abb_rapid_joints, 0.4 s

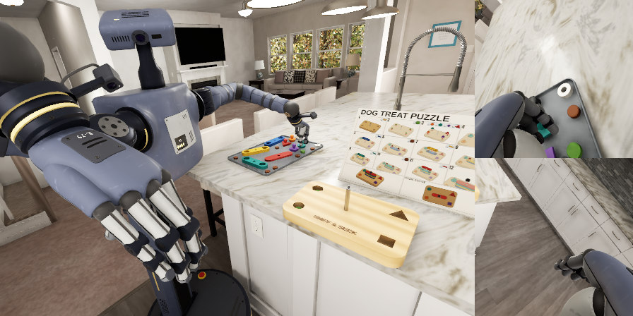R joints 45 125 -30 123 112 -57 14, 366 -439 1233, 0 0 -100, 100 0 0, 96, tips 15 -12 123, 21 106 124, 4 106 125, -13 107 122, -28 104 102. L joints 95 87 -111 105 48 -77 98, 444 568 978, 0 -1 -100, -34 -94 1, 18, tips 15 -24 125, 16 -70 126, 7 -43 74, -10 -40 66, -21 -39 59. Torso joints 761. Base. Camera 540 -584 1409, -35 85 -40, 94 34 -9
T_ROB_R: MoveAbsJ [45.0,124.5,-29.7,122.7,112.4,-57.2,14.4], vmax, fine, tool0;
T_ROB_R: g_MoveTo 96.0;
T_ROB_R: Set_thumb [14.9,-12.0,123.1];
T_ROB_R: Set_index [21.1,105.6,124.2];
T_ROB_R: Set_middle [3.9,106.3,125.3];
T_ROB_R: Set_ring [-12.5,106.7,121.6];
T_ROB_R: Set_little [-28.2,104.3,102.2];
T_ROB_L: MoveAbsJ [95.3,87.2,-111.1,105.5,48.2,-77.0,98.1], vmax, fine, tool0;
T_ROB_L: g_MoveTo 17.6;
T_ROB_L: Set_thumb [15.0,-23.8,124.6];
T_ROB_L: Set_index [15.5,-69.8,125.9];
T_ROB_L: Set_middle [6.7,-43.0,74.0];
T_ROB_L: Set_ring [-9.6,-40.5,65.6];
T_ROB_L: Set_little [-21.3,-39.2,59.3];
Set_torso [760.6];
Set_base [0.0,0.0,0.0];

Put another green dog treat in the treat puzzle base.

T_ROB_R: MoveAbsJ [44.9,124.5,-29.6,122.7,112.4,-57.2,14.4], vmax, fine, tool0;
T_ROB_L: MoveAbsJ [94.3,86.8,-111.6,105.1,47.5,-76.0,99.1], vmax, fine, tool0;
T_ROB_L: Set_thumb [15.1,-23.7,124.6];
T_ROB_L: Set_index [15.5,-69.5,125.9];
T_ROB_L: Set_middle [6.6,-43.1,74.1];
T_ROB_L: Set_ring [-10.4,-41.0,65.1];
T_ROB_L: Set_little [-20.9,-39.3,58.8];
Set_base [-0.1,0.0,0.0];
